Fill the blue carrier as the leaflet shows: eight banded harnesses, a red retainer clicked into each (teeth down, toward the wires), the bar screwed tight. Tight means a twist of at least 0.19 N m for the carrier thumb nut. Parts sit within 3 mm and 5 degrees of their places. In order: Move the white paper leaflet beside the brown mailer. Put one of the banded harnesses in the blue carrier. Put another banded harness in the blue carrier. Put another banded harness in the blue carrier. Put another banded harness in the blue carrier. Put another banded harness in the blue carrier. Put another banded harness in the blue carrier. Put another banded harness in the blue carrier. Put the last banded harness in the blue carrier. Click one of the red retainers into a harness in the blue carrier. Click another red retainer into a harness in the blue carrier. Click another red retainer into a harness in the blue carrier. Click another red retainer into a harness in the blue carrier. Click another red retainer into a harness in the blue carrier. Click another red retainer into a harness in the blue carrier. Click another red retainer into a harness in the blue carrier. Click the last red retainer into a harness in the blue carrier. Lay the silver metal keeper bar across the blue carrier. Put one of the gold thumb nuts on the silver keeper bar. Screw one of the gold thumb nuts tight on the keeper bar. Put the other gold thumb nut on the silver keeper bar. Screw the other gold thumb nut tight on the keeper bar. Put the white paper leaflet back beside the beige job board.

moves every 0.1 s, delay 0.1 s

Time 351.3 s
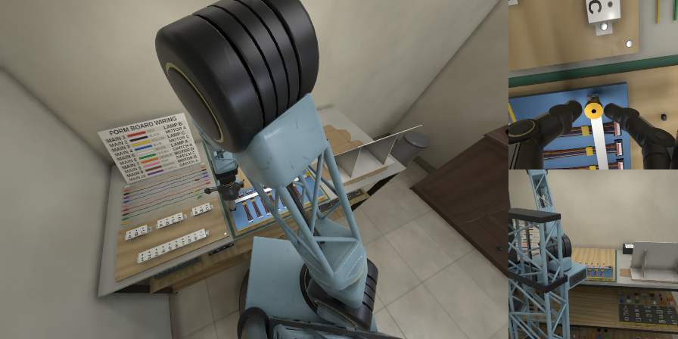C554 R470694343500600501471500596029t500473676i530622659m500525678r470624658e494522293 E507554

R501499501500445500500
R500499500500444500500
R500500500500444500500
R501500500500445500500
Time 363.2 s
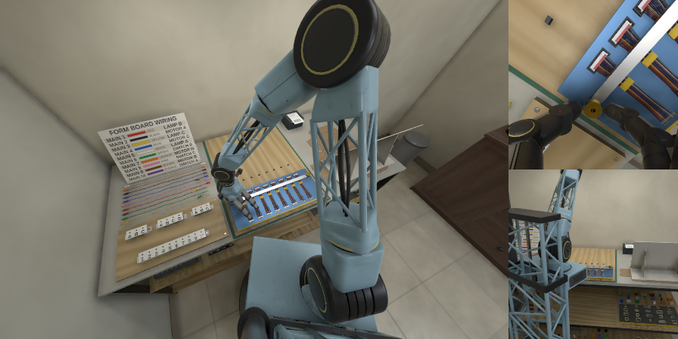C554 R470694343500600500584500446030t500472676i530622659m500525678r470624657e531527327 E507554

R500500499500512500500t500506500m500495500
R500500500500520500500t500506500m500495500
R500500500500535500500t500503499m500496499
R500500500500548500500t500506497i500495504m500491496r500495504
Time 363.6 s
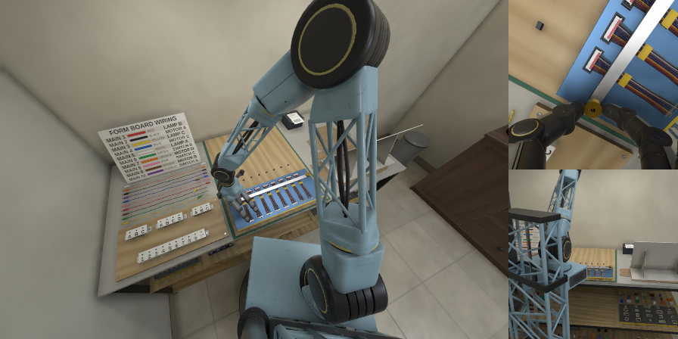C554 R470694342500600500575500433022t500476677i530624657m500522679r470624657e530526326 E507554

R500500499500556500500t500510496i500493506m500486494r500493506
R500500499500558500500i500492506m500486494r500492506
R500500500500559500500t500511496i500492506m500486495r500492506e478493479
R500499500500560500500i500492506r500492506
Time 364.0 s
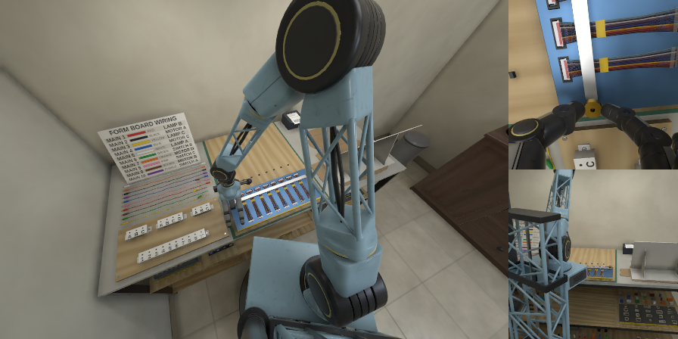C554 R470694342500600500511500401020t500477676i530618662m500520677r470618662e523524319 E507554

R500499499500559500500i500492505r500492505
R501499499500559500500i500492505r500492505
R500499499500559500500i500492505r500492505
R500500499499559500500i500492505r500492505
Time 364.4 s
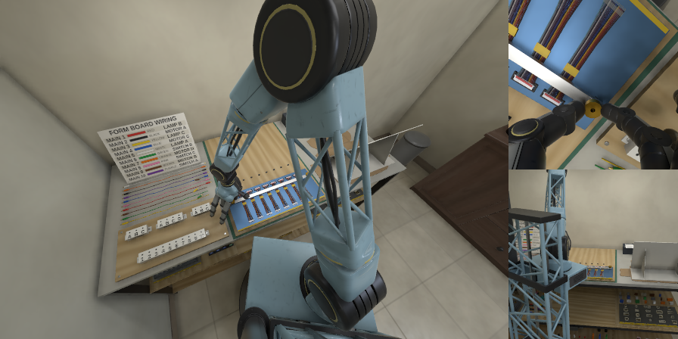C554 R470694343500600500434500425020t500477676i530608669m500520677r470608669e514522311 E507554

R500500499499559500500i500492504r500492504e480498482
R500499499500559500500i500492504r500491504
R500499498500559499500
R500500498500559500500
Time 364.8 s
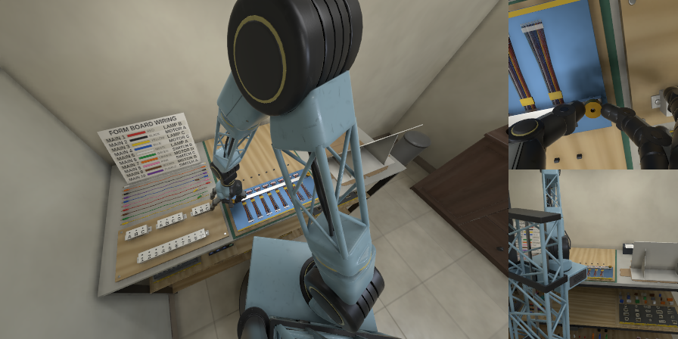C554 R470694343500600500400500499020t500477676i530598674m500520677r470598674e507521305 E507554

R500500498499559500500
R499499498499559500500
R499500499499559500500
R499500498500559499500
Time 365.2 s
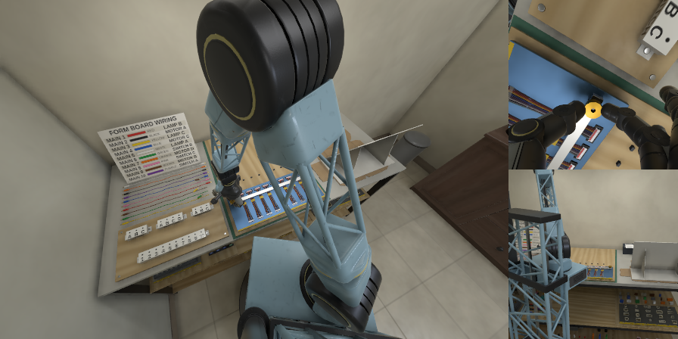C554 R470694343500600500432500573020t500477676i530596676m500520678r470595676e500521298 E507554

R499500498500559499500e477504478
R499500498500559500500
R499500499500559500500
R499500499499559500500e477507479
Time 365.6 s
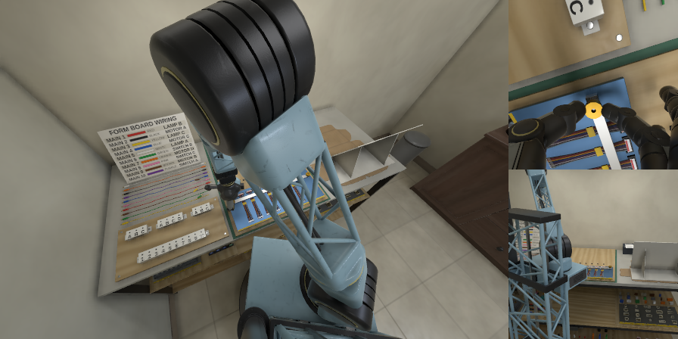C554 R470694343500600500509500600020t500478676i530596676m500521678r470595676e492523291 E507554

R499500499499558500500
R499500499500557500500
R500500499500555499500
R500500499500554499500
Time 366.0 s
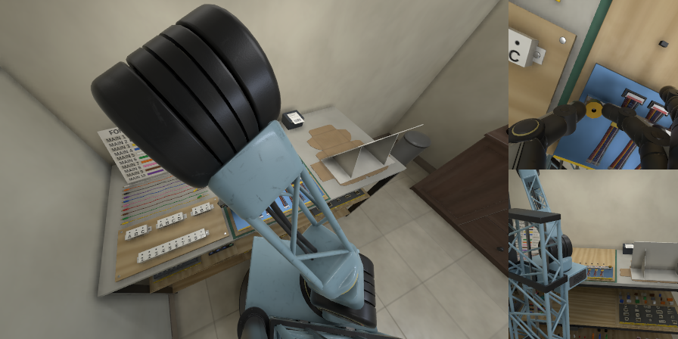C554 R470694343500600500579500562020t500478675i530596676m500521678r470595676e483525283 E507554

R500500499499554500500
R500500499500554500500e476513480
R500500499500553500500
R500501499500552499500
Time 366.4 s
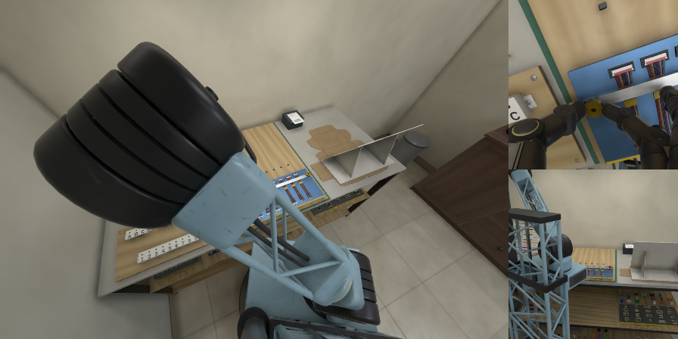C554 R470694343500600500599500490020t500478676i530596676m500521678r470595676e474530276 E507554

R500501499499551500500e478516481
R500500499499550500500
R500500499500550500500
R501500499500544500500
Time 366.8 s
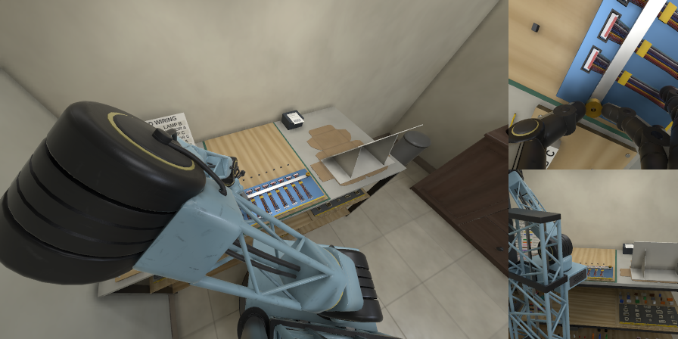C554 R470694343500600500568500427020t500478676i530596676m500521678r470595676e465536268 E507554

R501500499500536500500e485514486
R501501499500523499500
hold
hold
